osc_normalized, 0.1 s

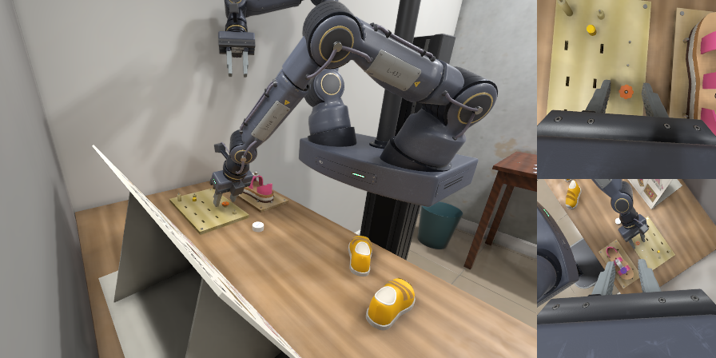R 333 -309 1184, 24 44 -87, 88 -48 0, 35. L 440 -221 813, 1 -50 -87, -100 -3 0, 47. Base. Camera 767 447 1173, -55 -75 -37, -81 59 2

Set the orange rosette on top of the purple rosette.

[0.000, 0.000, 0.000, 0.000, 0.000, 0.000, 0.37, 0.000, 0.000, 0.000, 0.000, 0.000, 0.000, 0.86, 0.000, 0.000, 0.000]
